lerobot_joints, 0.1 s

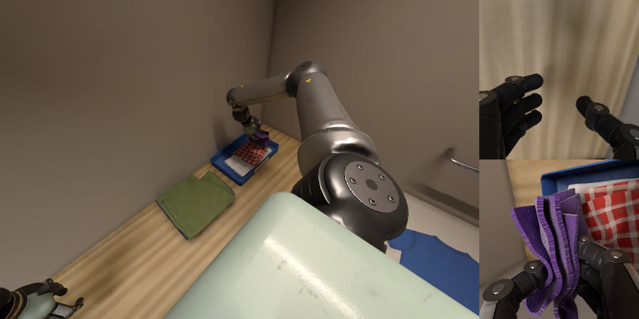R joints 103 59 -132 77 -73 -21 20, 513 -658 922, 0 -59 -81, 0 81 -59, 8, tips 0 -13 146, 23 8 147, 0 12 147, -23 8 147. L joints 99 54 -116 119 -67 -12 -27, 469 262 903, 14 0 -99, 99 -1 14, 36, tips 0 28 145, 23 -26 147, 0 -26 146, -23 -26 147. Torso joints 771. Base. Head -48 48. Camera 108 -60 1495, 44 -50 -75, -74 -67 0
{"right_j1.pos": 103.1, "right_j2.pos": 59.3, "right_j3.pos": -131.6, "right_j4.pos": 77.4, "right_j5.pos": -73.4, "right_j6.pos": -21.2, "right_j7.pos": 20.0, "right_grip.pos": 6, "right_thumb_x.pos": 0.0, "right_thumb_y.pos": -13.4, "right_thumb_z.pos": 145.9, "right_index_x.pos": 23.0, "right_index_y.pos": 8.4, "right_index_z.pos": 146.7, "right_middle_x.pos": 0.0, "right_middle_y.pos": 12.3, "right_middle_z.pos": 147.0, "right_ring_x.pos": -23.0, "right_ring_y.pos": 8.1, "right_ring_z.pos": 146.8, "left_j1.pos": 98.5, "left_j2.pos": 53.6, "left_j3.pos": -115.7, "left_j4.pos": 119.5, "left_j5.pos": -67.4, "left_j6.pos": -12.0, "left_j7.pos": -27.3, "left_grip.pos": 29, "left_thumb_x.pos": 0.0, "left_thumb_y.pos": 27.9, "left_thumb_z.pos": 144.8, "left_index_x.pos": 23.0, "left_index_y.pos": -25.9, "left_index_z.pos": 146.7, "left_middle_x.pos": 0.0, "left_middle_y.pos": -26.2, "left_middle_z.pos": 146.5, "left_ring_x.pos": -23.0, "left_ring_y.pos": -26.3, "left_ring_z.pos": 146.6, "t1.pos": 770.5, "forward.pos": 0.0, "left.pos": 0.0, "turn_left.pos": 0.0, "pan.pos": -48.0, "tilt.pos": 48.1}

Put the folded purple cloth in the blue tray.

{"right_j1.pos": 102.5, "right_j2.pos": 59.1, "right_j3.pos": -131.5, "right_j4.pos": 77.7, "right_j5.pos": -73.2, "right_j6.pos": -21.4, "right_j7.pos": 20.6, "right_grip.pos": 0, "right_thumb_x.pos": 0.0, "right_thumb_y.pos": -7.6, "right_thumb_z.pos": 144.6, "right_index_x.pos": 23.0, "right_index_y.pos": 7.2, "right_index_z.pos": 146.7, "right_middle_x.pos": 0.0, "right_middle_y.pos": 2.2, "right_middle_z.pos": 143.1, "right_ring_x.pos": -23.0, "right_ring_y.pos": 7.4, "right_ring_z.pos": 146.0, "left_j1.pos": 98.5, "left_j2.pos": 53.6, "left_j3.pos": -115.7, "left_j4.pos": 119.5, "left_j5.pos": -67.4, "left_j6.pos": -12.0, "left_j7.pos": -27.3, "left_grip.pos": 29, "left_thumb_x.pos": 0.0, "left_thumb_y.pos": 27.6, "left_thumb_z.pos": 144.7, "left_index_x.pos": 23.0, "left_index_y.pos": -26.2, "left_index_z.pos": 146.7, "left_middle_x.pos": 0.0, "left_middle_y.pos": -27.0, "left_middle_z.pos": 146.5, "left_ring_x.pos": -23.0, "left_ring_y.pos": -26.4, "left_ring_z.pos": 146.5, "t1.pos": 770.5, "forward.pos": 0.0, "left.pos": 0.0, "turn_left.pos": 0.0, "pan.pos": -47.9, "tilt.pos": 48.0}
